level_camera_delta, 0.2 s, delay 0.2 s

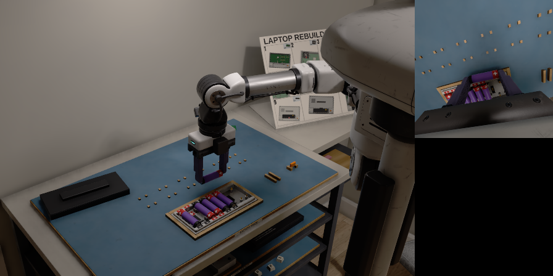R 17 665 993, -1 100 1, 81 0 59, 64. Camera 732, 1 50 87, 100 -1 0

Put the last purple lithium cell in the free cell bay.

R483502441500405500491
